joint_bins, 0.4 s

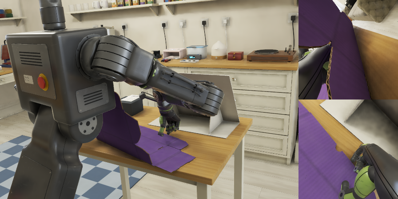R joints 57 24 -84 93 42 -70 62, 450 -26 813, -28 0 -96, 94 21 -27, 31, tips 16 16 107, 15 81 109, 6 44 74, -10 40 66, -22 39 60. L joints 26 58 -70 106 117 -27 -102, 324 116 791, 25 -36 -90, 12 93 -34, 0, tips 33 -78 95, 30 -111 121, 5 -40 64, -10 -38 59, -22 -38 54. Torso joints 473. Base. Camera -434 -757 1335, 71 64 -29, 65 -75 -8

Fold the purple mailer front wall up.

132 124 128 123 137 121 123 72 128 128 128 128 127 127 128 128 128 128 128 128 128 128 128 128 128 128 129 128 128 129 0 128 128 128 128 129 129 128 128 128 128 128 128 128 128 128 128 128 128 128
